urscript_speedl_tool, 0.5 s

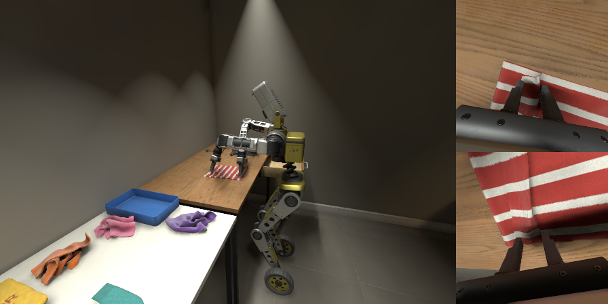R 80 576 1336, -7 97 -21, 29 22 93, 34. L -147 574 1414, -35 93 -12, 23 21 95, 31. Base. Camera 1430, -1 29 96, 100 3 0

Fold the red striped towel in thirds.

speedl(in_tool([0.000, -0.005, -0.013, -0.36, 0.01, 0.00]), a=5) # right
rq_move(44) # right
speedl(in_tool([0.005, -0.009, -0.009, -0.36, -0.01, 0.01]), a=5) # left
rq_move(45) # left
set_base([0.000, 0.000, 0.000])
